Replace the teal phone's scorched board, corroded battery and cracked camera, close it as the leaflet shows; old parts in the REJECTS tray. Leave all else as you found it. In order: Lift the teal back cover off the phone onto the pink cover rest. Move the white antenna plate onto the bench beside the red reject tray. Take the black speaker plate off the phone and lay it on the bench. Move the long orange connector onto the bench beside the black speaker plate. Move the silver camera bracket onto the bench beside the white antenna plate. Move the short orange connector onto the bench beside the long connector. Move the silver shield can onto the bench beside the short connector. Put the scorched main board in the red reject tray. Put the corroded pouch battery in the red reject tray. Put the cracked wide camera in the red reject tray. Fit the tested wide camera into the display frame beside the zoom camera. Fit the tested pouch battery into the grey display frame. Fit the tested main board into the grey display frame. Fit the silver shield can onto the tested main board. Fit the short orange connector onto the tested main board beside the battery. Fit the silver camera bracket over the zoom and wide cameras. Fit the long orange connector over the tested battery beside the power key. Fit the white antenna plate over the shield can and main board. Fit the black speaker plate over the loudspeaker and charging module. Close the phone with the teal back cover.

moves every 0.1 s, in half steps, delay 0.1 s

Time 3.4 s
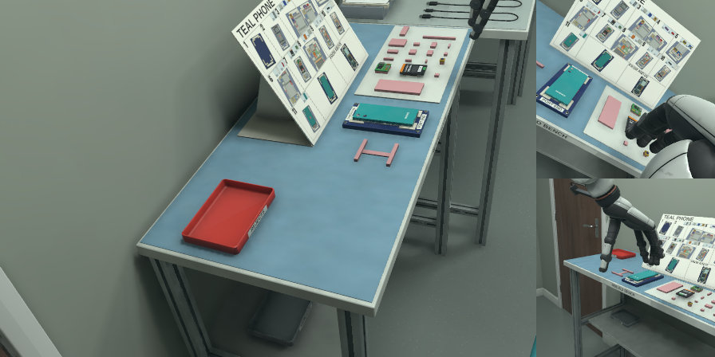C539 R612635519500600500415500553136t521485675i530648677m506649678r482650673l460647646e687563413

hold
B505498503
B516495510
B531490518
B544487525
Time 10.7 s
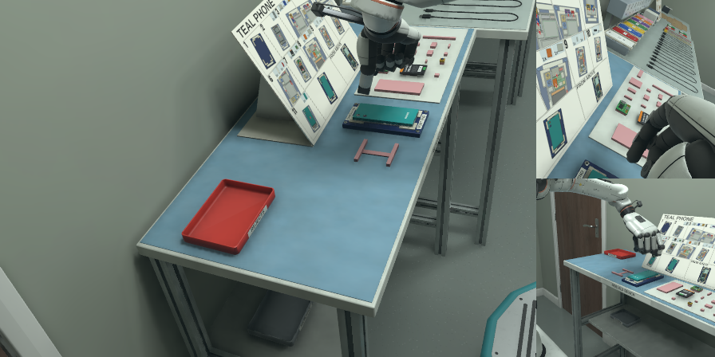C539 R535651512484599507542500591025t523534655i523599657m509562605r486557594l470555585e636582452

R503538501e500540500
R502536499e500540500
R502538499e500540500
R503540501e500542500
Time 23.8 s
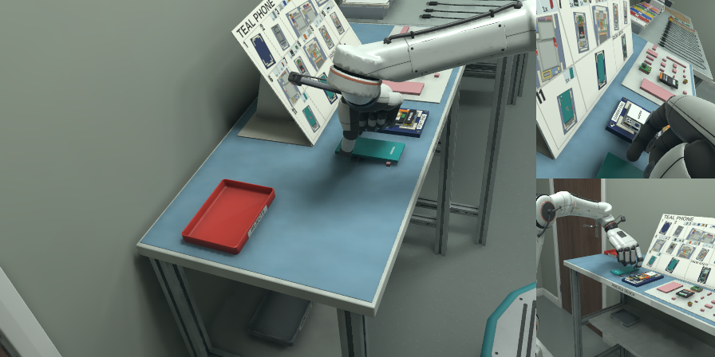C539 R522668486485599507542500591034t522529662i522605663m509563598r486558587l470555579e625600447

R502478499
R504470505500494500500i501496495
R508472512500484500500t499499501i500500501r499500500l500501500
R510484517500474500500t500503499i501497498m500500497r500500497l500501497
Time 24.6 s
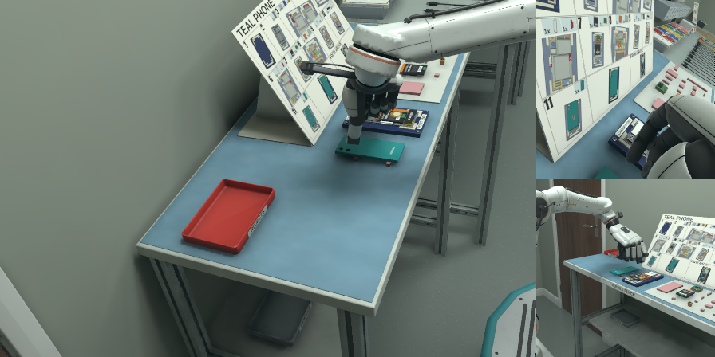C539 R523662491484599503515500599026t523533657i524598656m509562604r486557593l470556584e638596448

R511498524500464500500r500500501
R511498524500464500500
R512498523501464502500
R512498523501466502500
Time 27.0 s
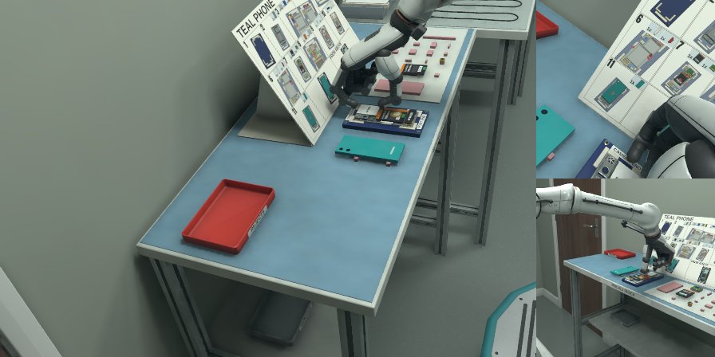C539 R533668516498599487404502529026t523534655i523599657m509562606r486557594l470555585e648595455

R502498499
hold
hold
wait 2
R501498497
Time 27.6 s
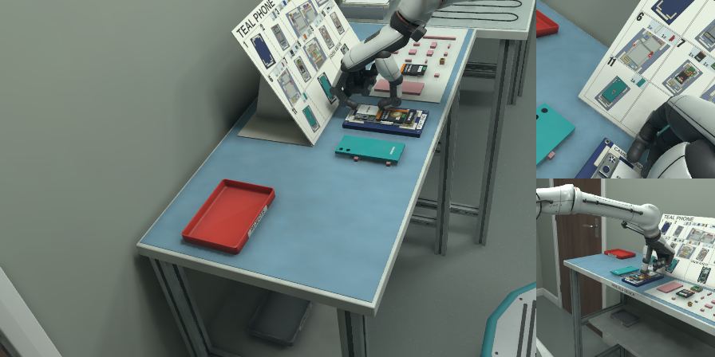C539 R533668516498599487404502529026t523534655i523599657m509562606r486557594l470555585e648595455

hold
hold
hold
R502504499
R502508499
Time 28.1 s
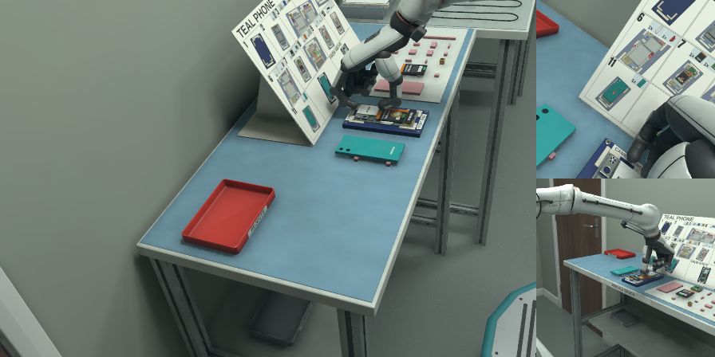C539 R533668516498599487404502529026t523534655i523599657m509562606r486557594l470555585e648595455

R502508499
R502506499
R502504499
hold
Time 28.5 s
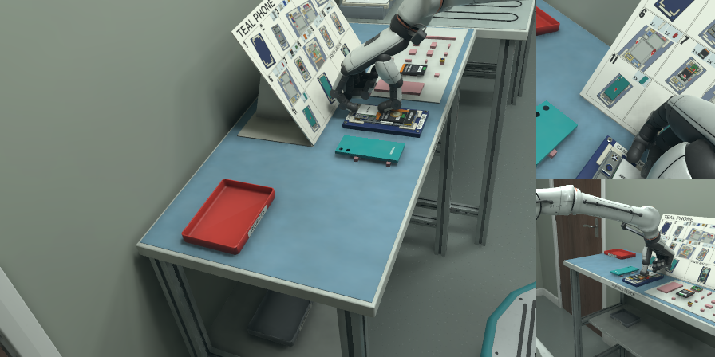C539 R533670516498599487404502529026t523534655i523599657m509562606r486557594l470555585e648595455

R502502499
hold
Rt501500500
hold
Rt501504500i501497500
Rt500503500i500497499
Rt501510498i502491497m500500497r500500497l500500497
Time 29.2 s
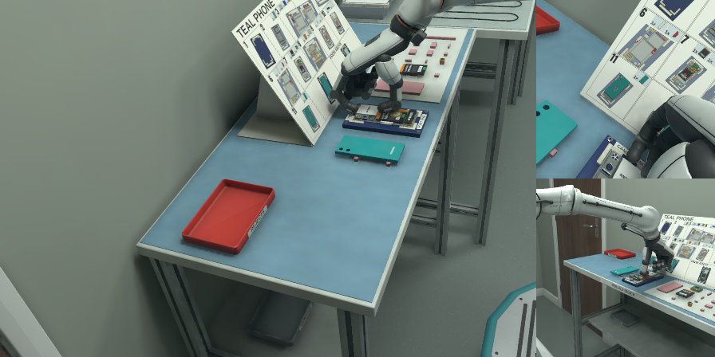C539 R533670516499599487404502529022t524536654i524597657m509562606r486557594l470555585e648595455

Ri501492497m500499495r500500496l501500496
Rt500506499i501494499r500500496
Rt500506498i500495499m500500496r500501496l500501497
Rt501508498i501494499m500501497
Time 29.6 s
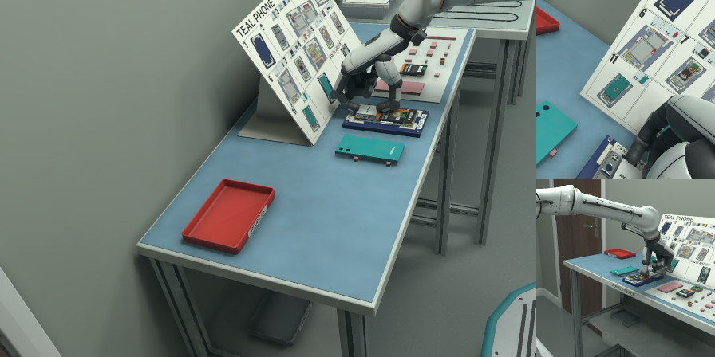C539 R533670516498599487404502529020t524538655i524595656m509561600r486557590l470556581e648595455

Rt501509497i501493498m500501497r500501497l500501498
R502502499499500498500
R500500500498500496500t501510497i501491498m500500498r500501498l501500498
R500498500498500496500t501511496
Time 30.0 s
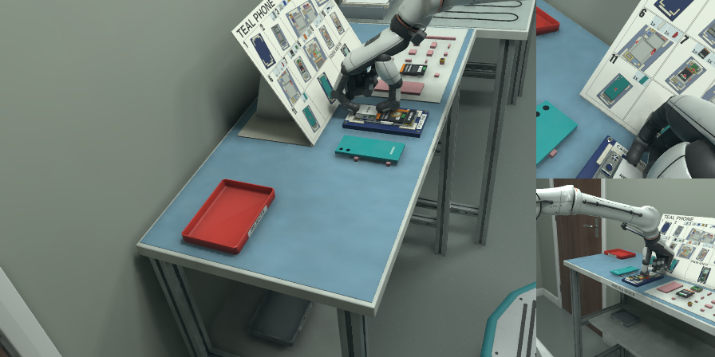C539 R533670516499599487404503529020t524538655i524595655m509562597r486558587l470557579e647595455

R502498499498498496500i501490497m500500498r499501498l500501498
R502496499498496496500t501513495m500500498r499501498
R502496499498496496500i502490497m500501497r499501497l500501498
R502496499498496496500t501514494i502489497m500501497r500501497
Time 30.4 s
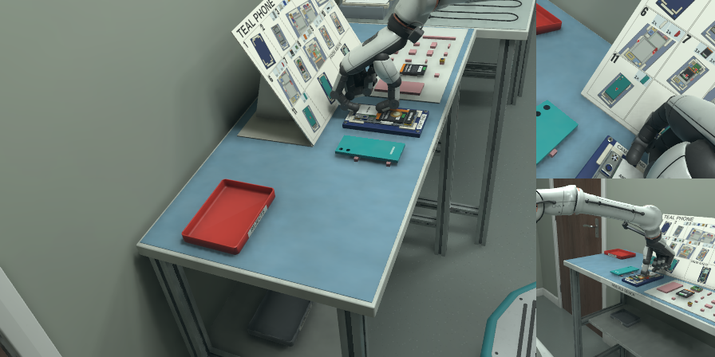C539 R533669516501599486404505528020t524538656i524595656m509562595r486559584l469558576e646595456

R502494499498496495500m500501497r500501497l501501497
R502494499498496495500m500501497r500501497
R502498499500496496500t500510496i501491496m500500497r500501497l500501498
R500498500501496497500t501507497i501492497
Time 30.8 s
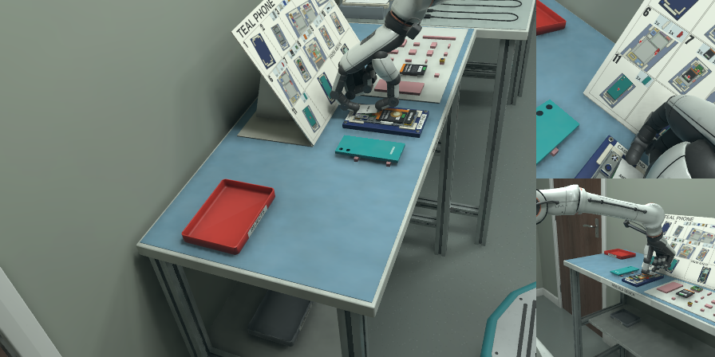C539 R534669516505599485404508525019t524539655i524595656m509564591r486560581l469559573e645596458

hold
hold
Rt500504498i500496498
Rt500503499i500498499m500500502r500500502l501499502
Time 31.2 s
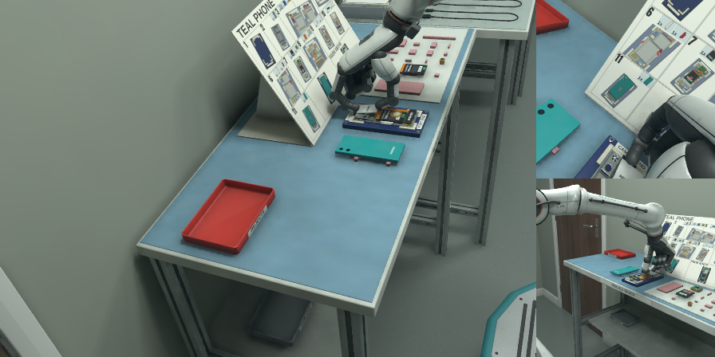C539 R533669516505599486403509524019t524539655i524594656m509563590r486560580l469559573e644596458

Rm500499504r500499503l501499503
Rm500499505r500499504
Rm500499504r500499503l501499503
R502498499m500500503r500499503
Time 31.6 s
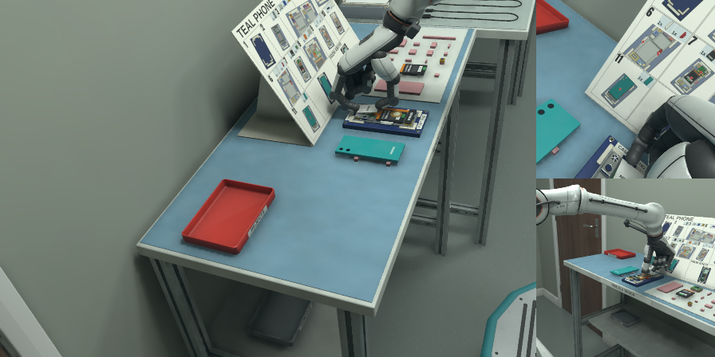C539 R533669516505599486403509524019t524539655i524594656m509562595r486559584l469558576e644596458

R502496499m500500503l501499502
R502494499r500499502
R502484499l500499501
R501472497
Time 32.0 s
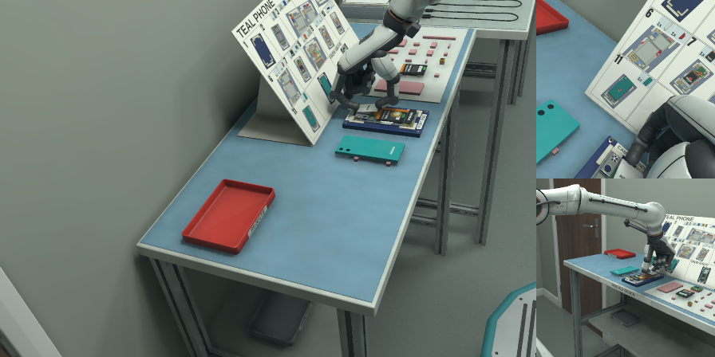C539 R533667515505599486403509524019t524539655i524595656m509562598r486558587l470557578e644596458

R492466482
R479468457
R464480435501500502500
R454490417
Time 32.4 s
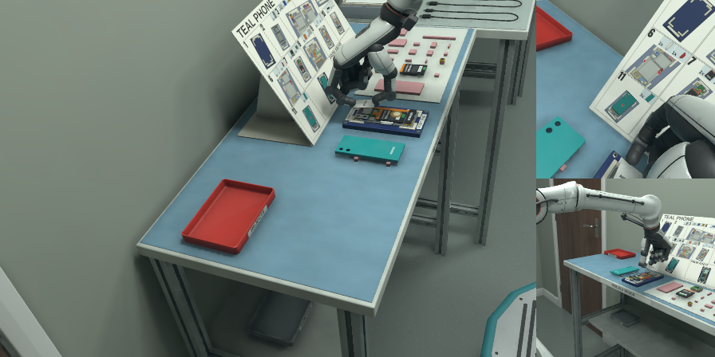C539 R529661507505599486403508524019t524539655i524595656m509562598r486558587l469556579e645595456

R450498408499502503500
R450498408500502504500
R453498409502502504500
R452498407500502504500
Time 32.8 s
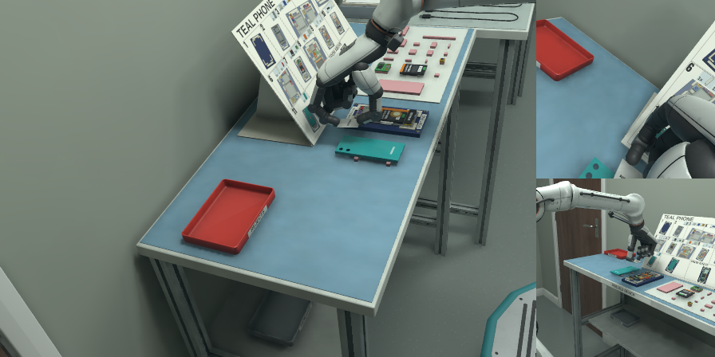C539 R518661487503599486404507526019t524539655i524595656m509562598r486558587l469556579e644595453

R451500410500502504500
R451500410
R445498420500502504500
R434496431
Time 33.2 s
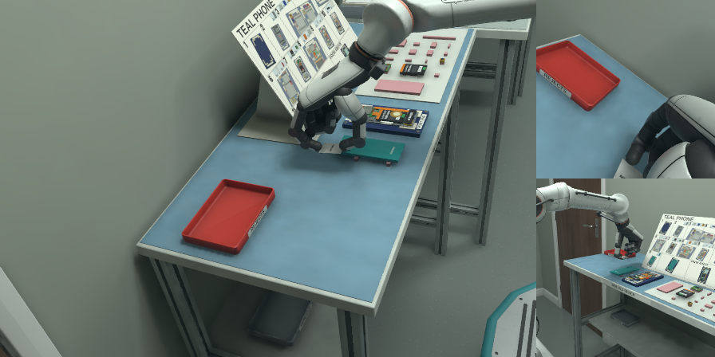C539 R506661468501599487404505527019t524539655i524595656m509562598r486558587l469556579e639596451

R423502469500502504500
R416506513500502504500
R434526529
R463550521
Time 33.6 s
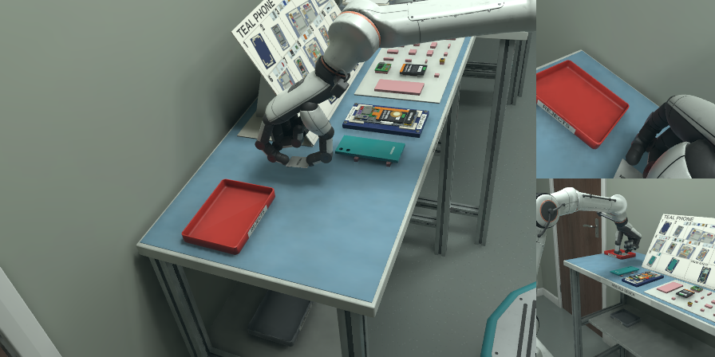C539 R489664466500599487404504528019t524539655i524595656m509562598r486558587l469556579e624601452

R485552511500502504500
R499538507
R504522505
R504512505
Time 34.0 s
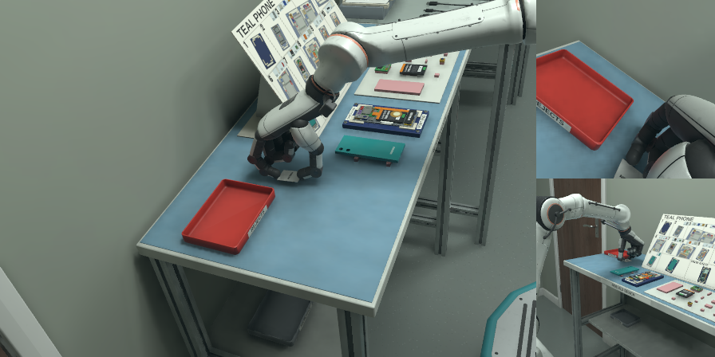C539 R487673467499599487404503529019t524539655i524595656m509562598r486558587l469556579e622602453

hold
hold
R503500501t501502499
Rt501501500i500499500
Rt500499500i500501500
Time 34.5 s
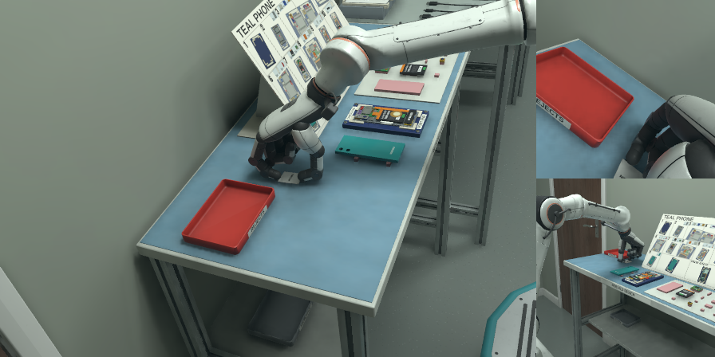C539 R487673467498599487404502529019t524538655i524594656m509562598r486558587l469556579e622602453

hold
Rt500498500i500502500
Rt500497500i500503500
Rt499497500i499504500
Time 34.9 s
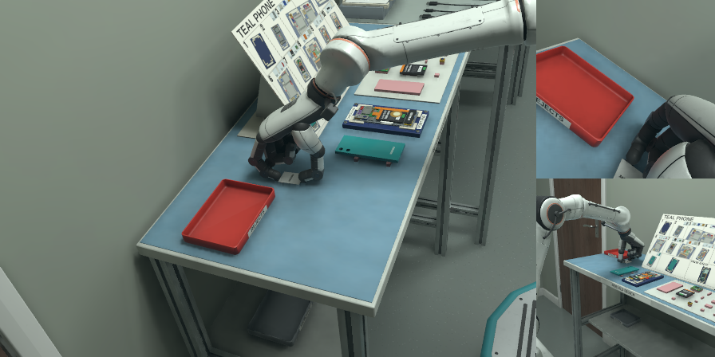C539 R487674468499599487404502529022t523536655i524597656m509562598r486558587l469556579e622602453

Rt499497500i499502500
Rt500498500m500500503r500500503l500500502
Rm500500505
Ri500500501m500500506l500500502
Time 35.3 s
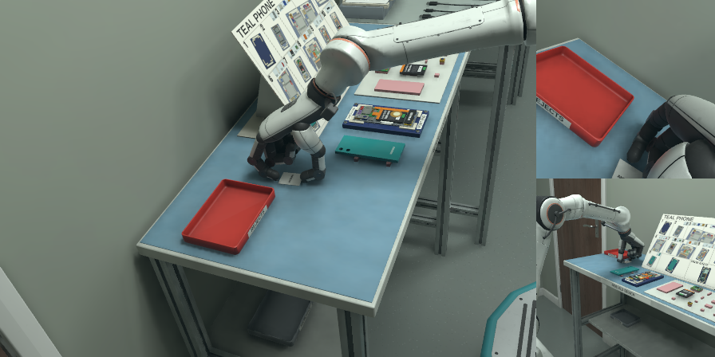C539 R487674468499599487404502529026t523533655i524599656m509562600r486558589l469556580e622602453

R503496501r500500503l501500502
R503494501i500501500m500500503l501500502
Rr500500503l501500502
Rr500499502l500500502
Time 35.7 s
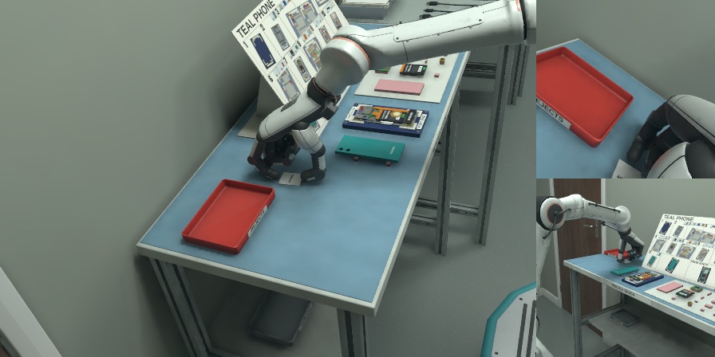C539 R487673468499599487404502529026t523533655i524600656m509562605r486558592l470556583e623602453

hold
Rl500499502
Rt501504499i500499500
R503488501t501509499i501493500
R503472501t501513500i501489501
R510452498i501489500
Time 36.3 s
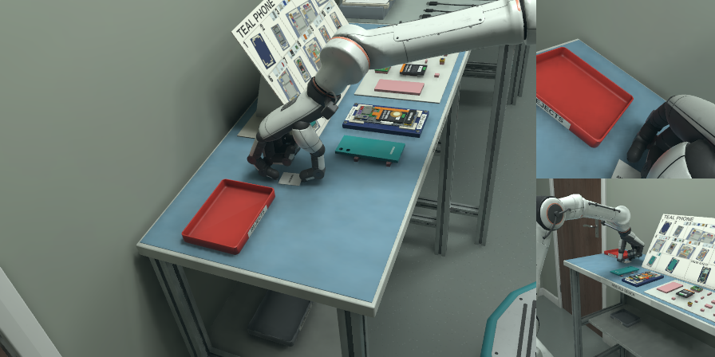C539 R487672468499599487404502529019t524539654i524596656m509562605r486557594l469555585e623602453

R520438496t500499499i500500499l501500499
R549448487498502501500t499493500i500499500l501500500
R582476477498504501500t500498500i500497500
R600492488498506501500t500503501i500496501
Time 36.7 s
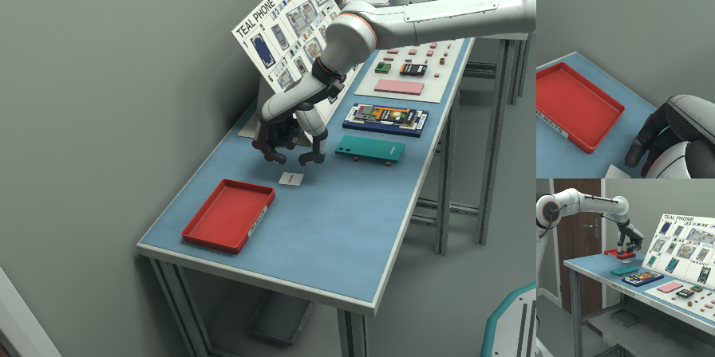C539 R494662465498599486405502530015t524540654i525591656m509562605r486557593l470555585e634598451

R603496509498506501500t501507500i501497500
R597500536497506499500t501505498i501496498m500500499r500500499l500501499
R591500556499504498500t500500499i500499500m500500501r499500500l500501500
R587500567499504498500i500499500m500500501
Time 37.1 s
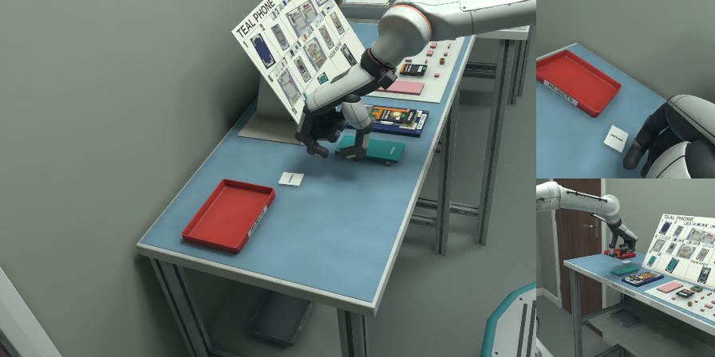C539 R515661469495599486406500535006t525547654i526586656m509562605r486557593l470556584e654594448

R585498567499504498500t500503499i500496498m500500498r500501498l500500498
R585500567499506498500t500502501i499500500m499500500r500500501l500499500
R586500569499506498500i500501500r500500501
R583500568499504498500m500500502
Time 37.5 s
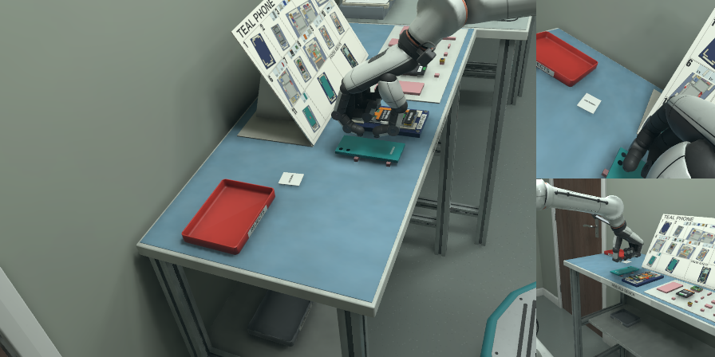C539 R533661483493599485408500539004t525548654i525585656m509562604r486557593l470555584e666594443

R583500568499504498500
R572510558499504498500
R559522548499504498500
R535532530
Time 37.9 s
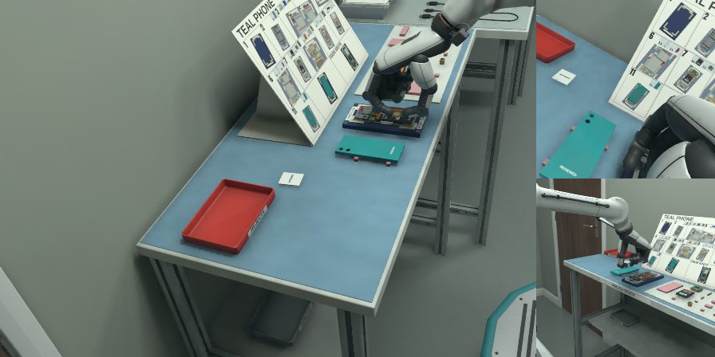C539 R549662497492598484409499541006t525547655i525587656m509562606r486557594l469555584e671595437

R514532511
R501520502
R500506500
hold
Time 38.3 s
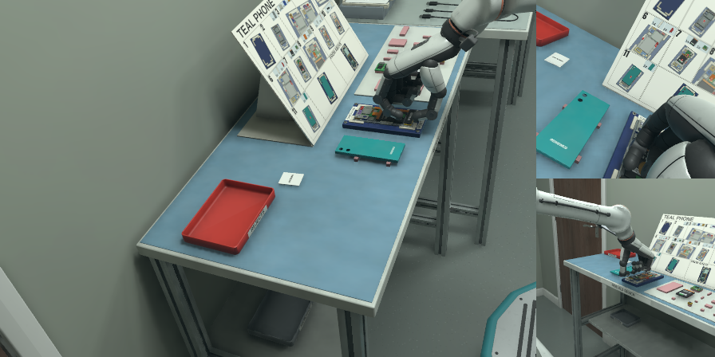C539 R552668499492598484409500542006t525547655i525587656m509562606r486557594l469555584e670595437

hold
R500504500
R500508500
R501510502
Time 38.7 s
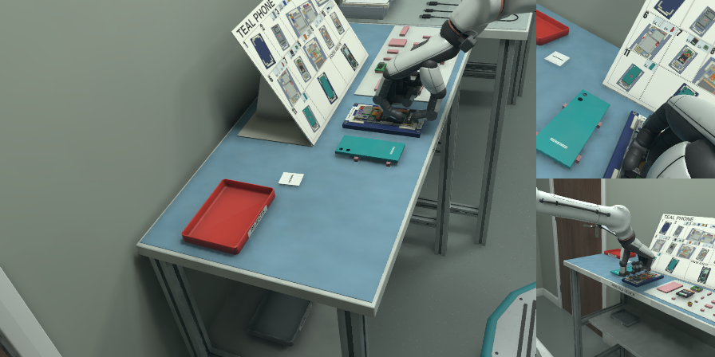C539 R552668499493598484409500542006t525547655i525587656m509562606r486557594l469555584e670595438

R501508502
hold
R502502499
hold
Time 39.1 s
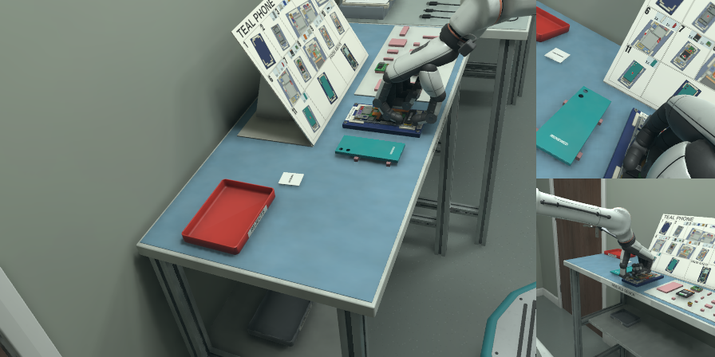C539 R552670499493598484409500542006t525547655i525587656m509562606r486557594l469555584e670595438

hold
Ri499500501
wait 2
Rt500503500i500498501
Rt500505500i501495501
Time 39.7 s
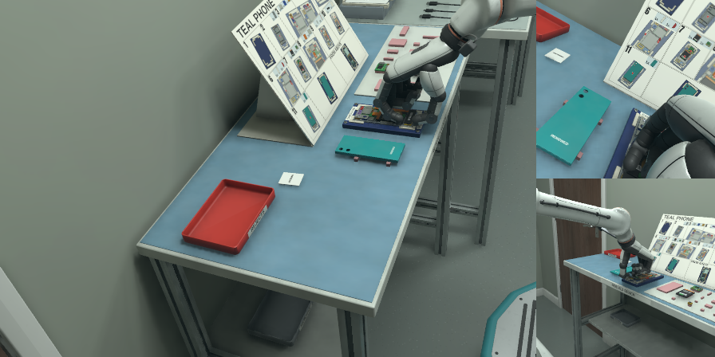C539 R552670499493598484409500542005t525547655i525586656m509562606r486557594l469555584e670595438

Ri501495500
Rt500504500i501495500
Rt500498500i500495500
Rt500500499i500498499m500500499r500500499
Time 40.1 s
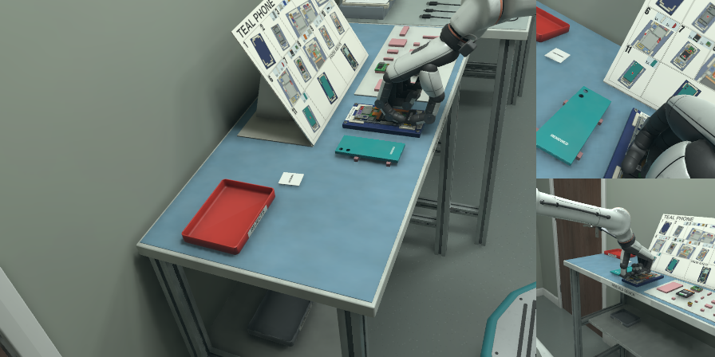C539 R552670499493598484409500542000t525551655i526581657m509562606r486557594l469555584e670595438

Rt500502498i500497498m500500497r500501497l501501498
Rm500500495r500500496l501501496
R502500499t500504499i500496499r500500496
R500498500m500500496r500500496l500501497
